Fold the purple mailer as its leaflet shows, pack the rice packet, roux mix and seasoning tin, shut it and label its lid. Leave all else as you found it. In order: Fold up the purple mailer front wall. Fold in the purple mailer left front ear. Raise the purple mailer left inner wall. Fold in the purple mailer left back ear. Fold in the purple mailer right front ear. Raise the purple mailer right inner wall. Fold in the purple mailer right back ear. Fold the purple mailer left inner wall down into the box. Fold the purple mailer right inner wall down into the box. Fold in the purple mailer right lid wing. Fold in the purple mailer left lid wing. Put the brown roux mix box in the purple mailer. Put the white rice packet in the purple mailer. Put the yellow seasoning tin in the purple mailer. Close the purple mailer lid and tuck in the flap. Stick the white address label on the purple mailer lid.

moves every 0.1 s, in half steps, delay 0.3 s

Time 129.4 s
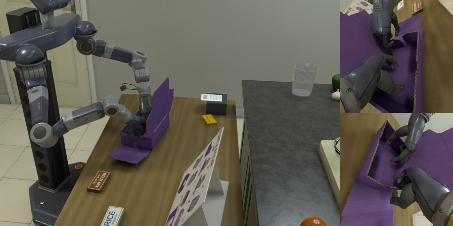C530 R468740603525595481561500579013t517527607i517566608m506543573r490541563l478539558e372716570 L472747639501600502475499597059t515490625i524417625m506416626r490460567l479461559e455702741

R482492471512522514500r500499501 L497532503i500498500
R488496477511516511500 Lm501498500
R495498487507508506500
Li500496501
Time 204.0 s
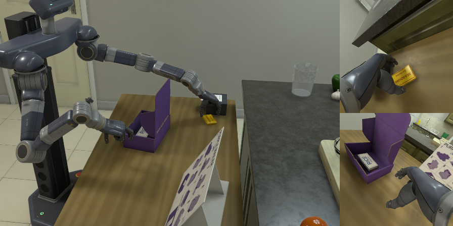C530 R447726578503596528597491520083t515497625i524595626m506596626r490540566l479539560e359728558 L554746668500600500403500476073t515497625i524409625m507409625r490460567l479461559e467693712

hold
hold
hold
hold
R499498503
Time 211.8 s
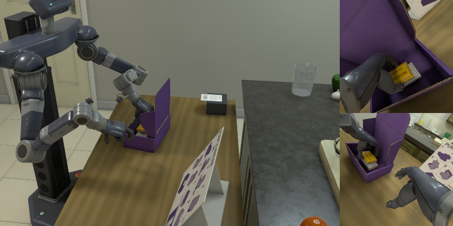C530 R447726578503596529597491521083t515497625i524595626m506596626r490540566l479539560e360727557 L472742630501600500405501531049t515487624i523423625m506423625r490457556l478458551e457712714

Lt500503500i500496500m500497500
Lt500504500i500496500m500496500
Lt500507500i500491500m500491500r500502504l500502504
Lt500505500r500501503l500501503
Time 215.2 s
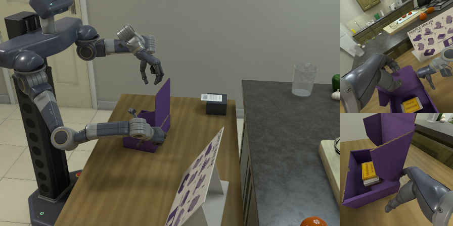C530 R479741596473587542585500553096t515488623i524605625m506606626r490540566l479539560e396713559 L483676615504596473406513530029t515476624i523431625m507431625r490460566l479461559e471666705

hold
hold
hold
hold
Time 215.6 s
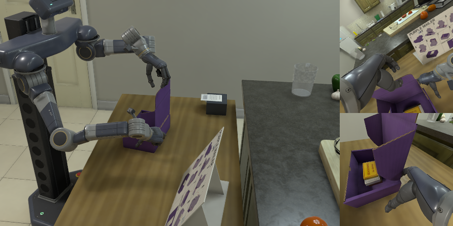C530 R478741596473587542585500553096t515488623i524605624m506606626r490540566l479539560e395714558 L489676609507597477406514531029t515476624i523431625m507431625r490460566l479461559e471664700

L497516499501498497500
L497534497505498496500
L493544494506500493500
L493544494508500493500t500497500i500503500m500503500
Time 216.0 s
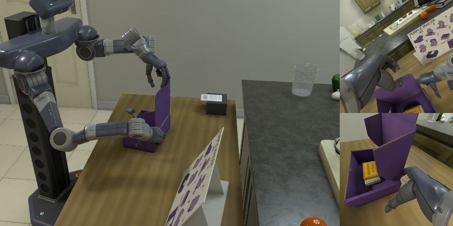C530 R478741596473587542585500553096t515488623i524605624m506606626r490540566l479539560e395714558 L489677609507597477406514530029t515476624i523431625m507431625r490460566l479461559e471664700

L493542494508498493500t500496500i500504500m500504500e500510489
L494538496506498493500t500496500m500504500e500508496
L497522497t500496500i500504500m500504500
L498506501t500496500i500504500m500504500
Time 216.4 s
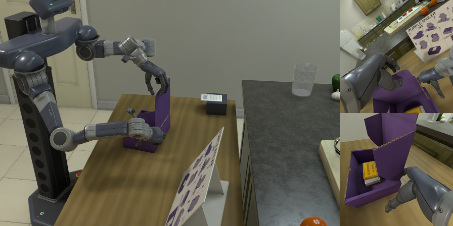C530 R478741596473587542585500553096t515488623i524605624m506606626r490540566l479539560e396714558 L489686608512598482406517530027t515474624i523433625m507433625r490460566l479461559e471667699

Li500504500m500504500
Lt500497500i500504500m500504500
Lt500497500i500504500m500504500
Lt500496500i500504500m500504500
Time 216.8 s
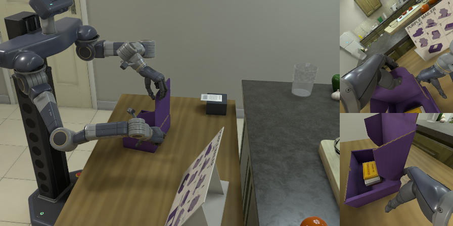C530 R478741596473587542585500553096t515488623i524605624m506606626r490540566l479539560e395714558 L488691607514598484407519530017t515469624i523438625m507438625r490460566l479461559e471668698

Lt500496500i500504500m500505500
Lt500496500i500504500m500505500
Lt500496500i500505500m500505500
Lt500496500i500505500m499500500
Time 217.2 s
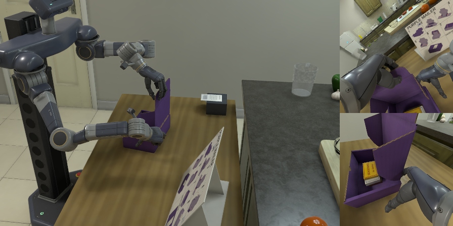C530 R478741596473587542585500553096t515488623i524605624m506606626r490540566l479539560e395714558 L488691607514598484407519530008t515466624i523442625m507443625r490460566l479461559e471668698

Lt499496500i500505500m500498500
Lt500493498i499503499m499504498
Lt502478490i497511494m499512494r500500498l500500498
Lt505465481i495518490m498519490r500500497
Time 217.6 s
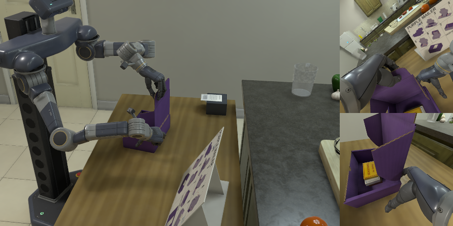C530 R478741596473587542585500553096t515488623i524605624m506606626r490540566l479539560e396714558 L488690607514598484406519530001t515462625i524446626m506446625r490460566l479461559e471668698

Lt506463477i495519489m499518489l501500497
Lt505463478i495519490m498518489r500500497
Lr500500497l501499498
Lt505464479l500500498
Lr500500497l500500498
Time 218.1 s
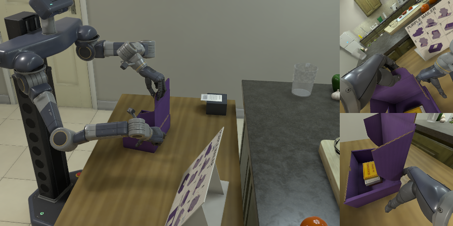C530 R478741596473587542585500553096t515488623i524605624m506606626r490540566l479539560e396714558 L488691607514598484406518530000t516459623i525448625m506448624r490460563l479461557e471668698

hold
Li495520490r500499497l500499498
L498498501499500498500
L494500502498500490500
L489502505494500481500r500499498l500499498
L487504505490498471500
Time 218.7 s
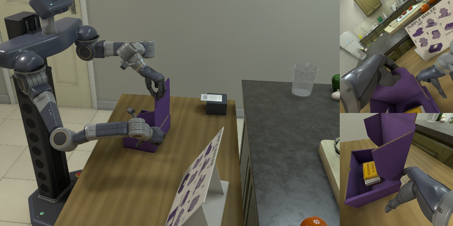C530 R478741596473587542585500553096t515488623i524605624m506606626r490540566l479539560e395714558 L488691607514598484407519530000t516459623i523447625m507448624r490459558l478460553e471668698

L487508505488498466500
L485510506488500466500m497519489r500498499e502506510
L483514507490500465500
L483516507490500465500
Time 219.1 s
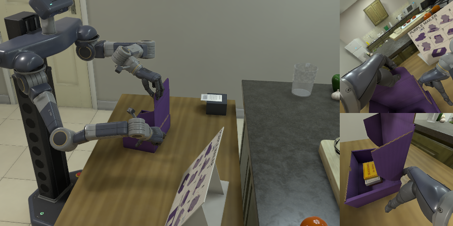C530 R478741596473587542585500553096t515488623i524605624m506606626r490540566l479539560e395714558 L487691608531593479411536528000t515459623i522447625m507447625r490458556l478459551e471669699

L483520507490500465500
L483522507489500463500t505466480
L483526507489498463500e498516484
Re500498500 L483530507488498466500e499514481
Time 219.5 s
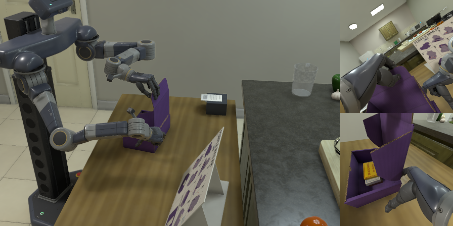C530 R478741596474587542585500553096t515488623i523606624m506606626r490540566l479539560e396714558 L484691609554579471424560524000t516458623i522447625m507447625r490457556l478459551e471671701

L483536507488500466500t505467481i496522489m497521487e497520477
L483542507491500467500t505466480i496521490m497520488e496528474
Ri501500500 L485546506492500469500
L490546502494500474500e492546481
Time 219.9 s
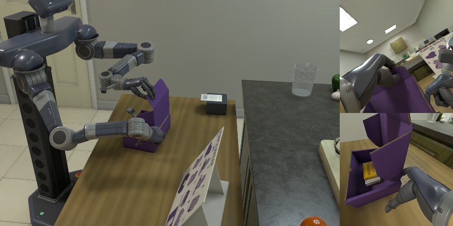C530 R478742597474587542585500553096t515488623i523606624m506606626r490540566l479539560e396713559 L481693610574558465444581517000t516457623i522446626m507446625r490457555l478459551e471673698

L494538500494500481500t503473486i496516493m498516492e493548494
L492530501t501489496i498505498m499505498e494540502
L490524502503500501500t500499499i500498500m501499500e495536509
L492520501505500507500t500500499i498497500m502498500e496528510
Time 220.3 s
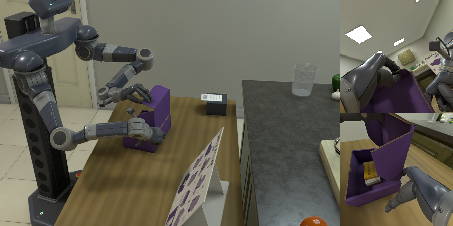C530 R478741596473587542585500553096t515488623i524606624m506606626r490540566l479539560e396713558 L478699611585537462464593510000t516459623i525447625m507447625r490457556l478459551e470680693

L494516500503500507500t500502500i499497500m501498500e497520510
L494514502503500507500t500503499i499498499m500499499e496522510
L494512502505500507500t500513500i498489499m500490498r500502504l500500503e495524513
L493512503505500507500t500521501i499482499m500482498l500501503e494524511
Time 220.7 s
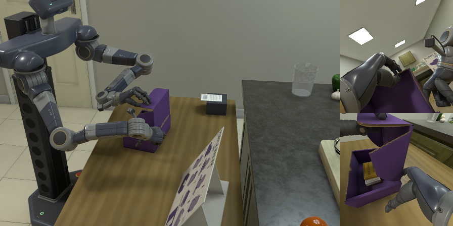C530 R478741596473587542585500553096t515488623i524606624m506606626r490540566l479539560e396714558 L476702611585536462465593510003t515460623i526442626m507441626r490457556l478459551e468687693

L491510504503500507500t500520501i499478497m499479497r500502507l501502506e493524509
L491510504502500506500t500513501i497483497m498484498r500501504l500501503e493526509
L491510504502500506500i498492498m498493499e492524507
L489508505502500506500i499502501m499502501r500500503l500500502e492522507
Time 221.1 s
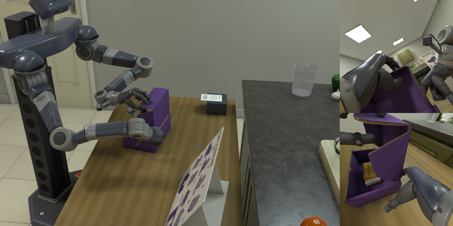C530 R478741596473587542585500553096t515488623i524606624m506606626r490540566l479539560e396714558 L474704612583540462461591512034t515475624i525426626m507426625r490458559l478459553e467692696

L487508505502500506500i501507502m500507502r499500504e490524508
L485510506502500506500i501509502m500509501e490526506
Ri501501499 L485512506i501508501m500509501r500501503l501500502e490526506
L493508503502500504500i500507501m500508500r500501501
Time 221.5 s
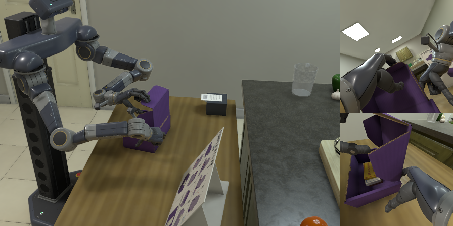C530 R478741596473587542585500553096t515488623i524605624m506606626r490540566l479539560e396714558 L472706612582544463458590513054t515484624i523415624m506414624r490459564l478460557e466697697

L498506501i500506501m500507500
Lm500507499r500500499
Ri501503499 Li500504500
hold
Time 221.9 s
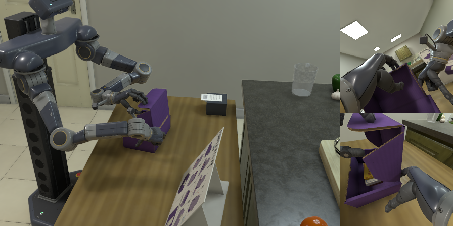C530 R478741596474587542585500553096t515488623i524604625m506606626r490540566l479539560e396714558 L470707613580546463455588514048t515484624i524422626m506421626r490460567l479460559e464701698

Ri500504498 Li500502499m500505499
Ri500502499 L494508502
Ri499500500 L481514506502500504500i500501499e485530506
L471520508502500506500m500505499e474550511
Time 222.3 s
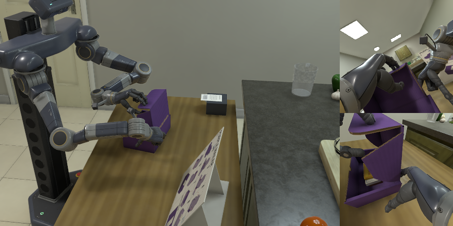C530 R478741596473587542585500553096t515488623i525606624m506606626r490540566l479539560e396714558 L470707613580546463455588514046t515484624i524424626m506422626r490460566l479460559e464701698

L465524510503500507500i500500499e471552510
R498500501 L463528511504500509500e470552510
L463530511505500513500i500498500e464554513
L466530512506500515500e460554512
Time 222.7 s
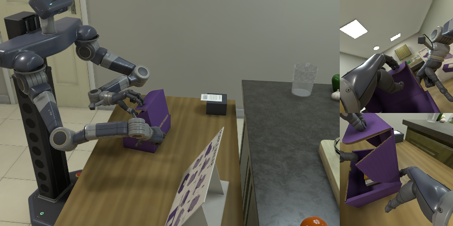C530 R478741597473587542585500553096t515488623i523605625m506606626r490540566l479539560e396714558 L465710615580548463454587514046t515484624i524425625m506421626r490460566l479460559e461707699

L466532512507498517500e456552509
L467532509509496518500e452552505
Ri501500500 L471534508509496516500e451548507
L475534508507498512500m500504500e451544513
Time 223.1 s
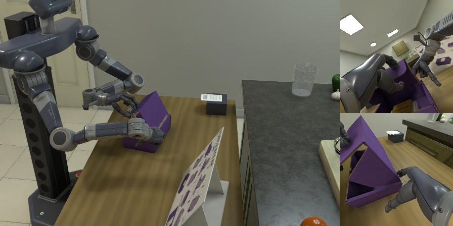C530 R478741596474587542585500553096t515488623i523606624m506606626r490540566l479539560e396714558 L457715617575556465446583517046t515484624i524423625m507422625r490460566l479460559e453718701

L480534508505500511500m500502500e454538519
Ri501499500 L485528506503500507500m500500501e464528517
Lm500498501e481512508
hold
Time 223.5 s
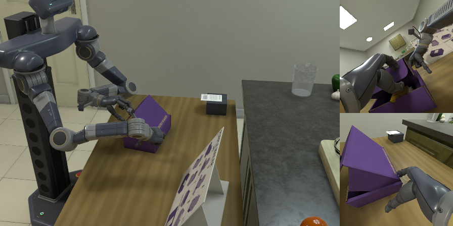C530 R478741596474587542585500553096t515488623i523606624m506606626r490540566l479539560e396714558 L451722619570565470438576520044t515484624i524423625m506427624r490460566l479460559e443728702

Ri502500500 Lm500497501
Li500499501m500496502
R497498503497500503500 Lm500495502
R500494506491502510500 Lm500494502
R502488510483502518500 Lm500494501
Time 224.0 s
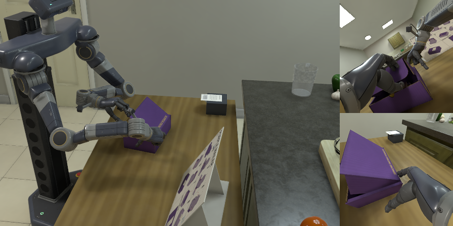C530 R479741596474587543585500553096t515488623i523605624m506606626r490540566l479539560e396714558 L449724620569566470437575520044t515484624i524423625m506427624r490460566l479460559e438732704

R505484511479504524500
R505482511476504527500 Lm500496501
R503482512475504528500 Lm500497501
R503482512475506528500i503500500
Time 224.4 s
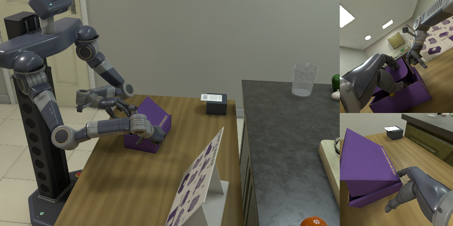C530 R479740597468587538586509551096t515488623i523606624m506606626r490540566l479539560e399710558 L449724620569566470437575520046t515484624i524422626m506423625r490460566l479460559e438732704

R502480510475508530500 Lm500498501
R503482512475508530500
R503484514475510528500 Lm500499501
R502484514476514527500
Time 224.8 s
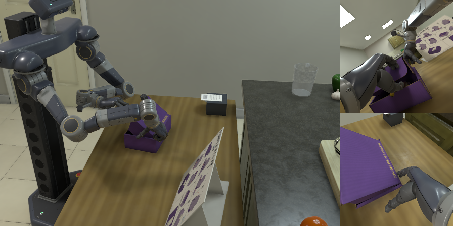C530 R480736598452585524583535543096t515488623i523606624m506606626r490540566l479539560e408700560 L449724620569566470437575520048t515484624i524422626m506421625r490460566l479460559e438732704

R502486514478518526500i501499500 Lm500500501
R500488515481520523500
R499490518484526519500i501498500
R496494517488532513500i501498500
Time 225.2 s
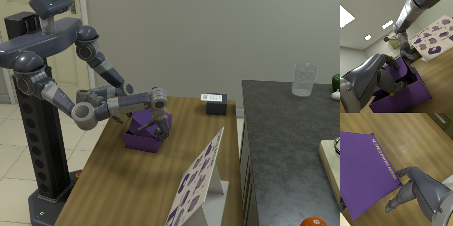C530 R480732600437576515577558527096t515488623i525607624m506606626r490540566l479539560e418690568 L449724620569566470437575520048t515484624i524422626m506421625r490460566l479460559e438732704

R493496514492534507500e498498494
R489498511496532502500i501498500 Lm500500501
R489500511498526496500
R490500508500518494500i500499500 L501508497
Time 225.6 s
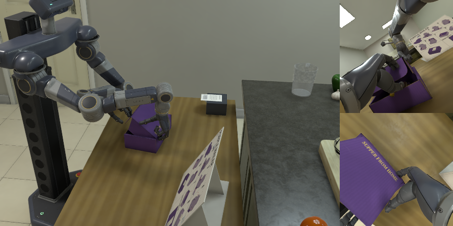C530 R481730603430569519571570504096t515488623i524606624m506606626r490540566l479539560e423686574 L449724620569566470437575520047t515484624i524422626m506422625r490460566l479460559e438732704

R492502506499508492500 L501518497m501499500e489506509
R491502504499502492500i500501499 L501526497m501498500e480510515
R488502503500500489500m500498500 L499528498i500501499e480510515
R490504502501500491500 L502526499501498502500m500497500e485508511
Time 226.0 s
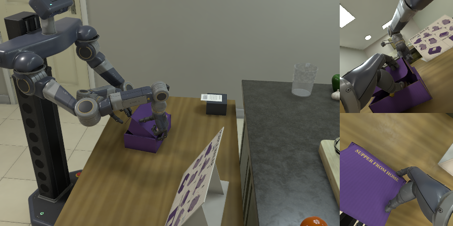C530 R480730605437571531572568488096t515488623i524605624m506607625r490540566l479539560e419688569 L449725620569566470437575520046t515484624i524422626m506423625r490460566l479460559e438732704

R493502503i501501499 Lm500497501e492504506
Rm500496501 Lm500496501
Ri500502499
hold
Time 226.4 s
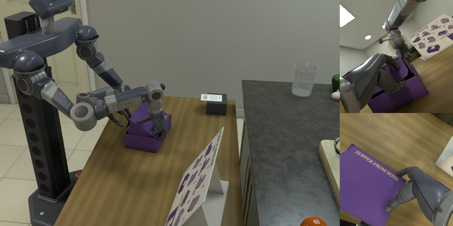C530 R479731606444577531577562487096t515488623i524606624m506608625r490540566l479539560e416691565 L449729620569566470436575520046t515484624i524423625m507424625r490460566l479460559e434734706

Rm500495501 Li500499501m500495502
R494502502500498500500i500502498 L504508498
R493502505498496496500 L505516496501498502500
R491504504498496490500i501503498m500494501 L503524497501496502500
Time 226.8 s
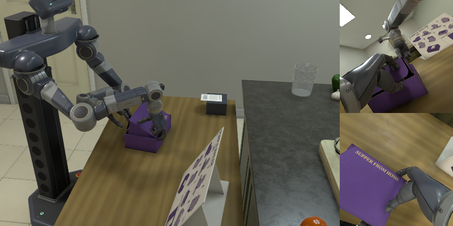C530 R479731606444577531577562487096t515488623i524607624m506608625r490540566l479539560e416691565 L449730620569566470436575520046t515484624i524423625m507424625r490460566l479460559e434735707

R487508505498498486500 L499526498m500496501
R484510504499498481500 L498528501
R484510504499498481500m501492502 L494528502
R487508505498500484500 L494528502
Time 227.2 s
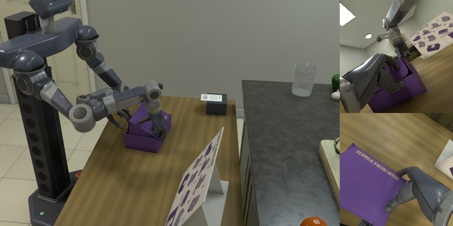C530 R479732606447580529580558487096t515488623i524608623m506609625r490540566l479539560e414693564 L449732619569567471436574519047t515484624i524422626m506422625r490460566l479460559e433735706

R489508505499500487500m501492502 L494526502
R491506504499498492500 L495520504
Rm501492501
R493502505
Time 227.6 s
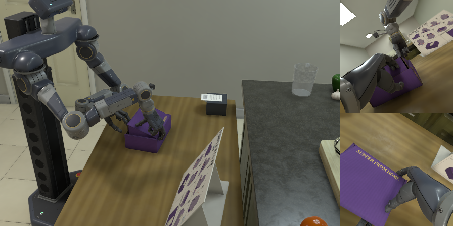C530 R478733606460587527588545486096t515488623i524608623m506608625r490540566l479539560e408698559 L447737619569566472436574518047t515484624i524422626m506422625r490460566l479460559e432736707

hold
Rm500493501 L502502499m501498500
Ri500502498
hold
Ri500503498
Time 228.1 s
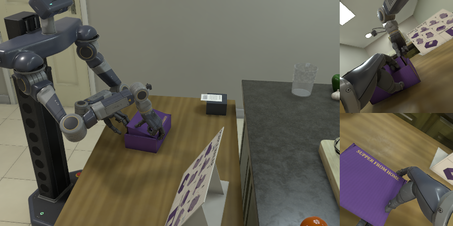C530 R477734606463589526590541486096t515488623i524608623m506606625r490540566l479539560e407699558 L446740620569567472436574518047t515484624i524422626m506421625r490460566l479460559e432736707

R495504504501500497500 L495500504
R495506504500500489500i500503498 L484500509e493504503
R494510502498498479500i500501499 L480496521m500498501e489506515
R496514500495498472500i500499500m501498500e464524480 L485492537m500500501e502496527
R496514500494500470500t499502501m500501500 L491490547m499502500e522484528
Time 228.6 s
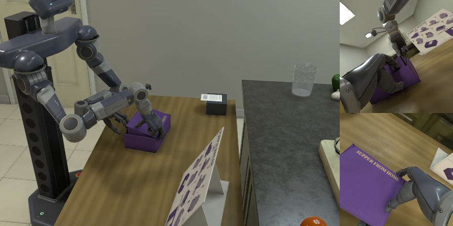C530 R477735606465590526591539486096t515488623i524607624m506603626r490540566l479539560e406700558 L445740620569567472435574518047t515484624i524422626m507421625r490460566l479460559e431736707

R496514500494500470500t499503501m500504499 L494490548e531478524
R496514500496500474500m500505499 L497494536e522484517
R496510502498500479500t499503501m500505500
R496506502499500487500t499503501i500505499m500503500
